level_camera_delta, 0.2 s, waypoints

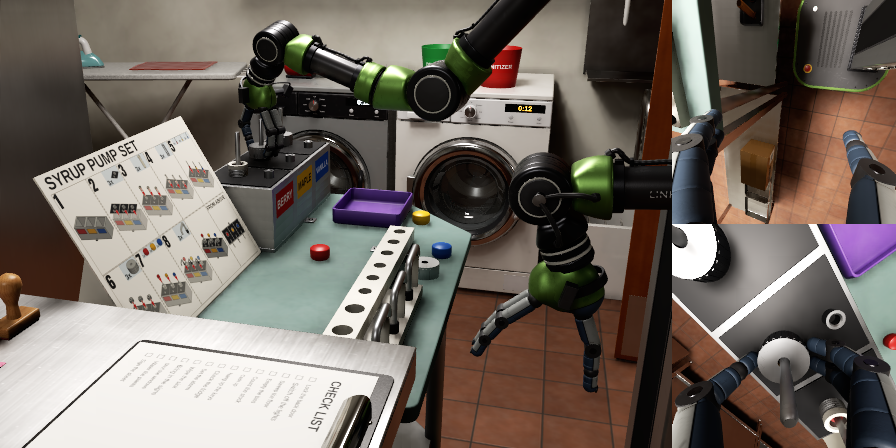R -165 380 1518, 1 100 -1, 68 -1 -73, 51, tips 0 -35 145, 12 33 146, -12 34 146. L 254 494 820, -24 97 6, 93 25 -26, 126, tips 0 75 145, 12 -74 147, -12 -74 147. Base. Camera 1340, 0 34 94, 100 1 0

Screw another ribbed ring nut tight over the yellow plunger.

R500501502500506501477t500535486i500472491m500471491 L500500500i500500500m500500500 B500500500
